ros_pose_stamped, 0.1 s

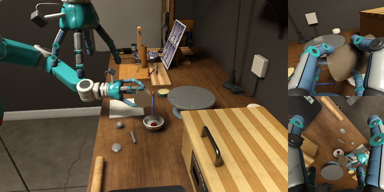R 412 78 1161, 0 0 -100, 0 100 0, 126, tips 0 -73 123, 72 0 123, 0 72 123, -72 0 123. L 552 339 941, 99 -12 1, -10 -81 58, 81, tips 0 41 123, 14 0 123, 0 -53 123, -58 0 127. Camera 512 -424 1339, 5 87 -49, 100 -7 -2
right_pose: {position: {x: 0.4117, y: 0.0785, z: 1.1607}, orientation: {x: 0.000, y: -1.000, z: 0.000, w: 0.001}}
right_gripper: {position: 0.1261}
right_thumb: {thumb_x: 0.0000, thumb_y: -0.0725, thumb_z: 0.1232}
right_index: {index_x: 0.0724, index_y: 0.0000, index_z: 0.1233}
right_middle: {middle_x: 0.0000, middle_y: 0.0724, middle_z: 0.1233}
right_ring: {ring_x: -0.0724, ring_y: 0.0000, ring_z: 0.1233}
left_pose: {position: {x: 0.5520, y: 0.3389, z: 0.9406}, orientation: {x: 0.681, y: 0.176, z: 0.662, w: 0.258}}
left_gripper: {position: 0.0805}
left_thumb: {thumb_x: 0.0000, thumb_y: 0.0409, thumb_z: 0.1225}
left_index: {index_x: 0.0135, index_y: 0.0000, index_z: 0.1231}
left_middle: {middle_x: 0.0000, middle_y: -0.0531, middle_z: 0.1230}
left_ring: {ring_x: -0.0578, ring_y: 0.0000, ring_z: 0.1268}

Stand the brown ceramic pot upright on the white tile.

right_pose: {position: {x: 0.4115, y: 0.0785, z: 1.1607}, orientation: {x: 0.000, y: -1.000, z: 0.000, w: 0.000}}
left_pose: {position: {x: 0.5408, y: 0.3492, z: 0.9385}, orientation: {x: 0.688, y: 0.061, z: 0.696, w: 0.197}}
left_gripper: {position: 0.0800}
left_thumb: {thumb_x: 0.0000, thumb_y: 0.0398, thumb_z: 0.1224}
left_index: {index_x: 0.0019, index_y: 0.0000, index_z: 0.1175}
left_middle: {middle_x: 0.0000, middle_y: -0.0536, middle_z: 0.1230}
left_ring: {ring_x: -0.0379, ring_y: 0.0000, ring_z: 0.1277}
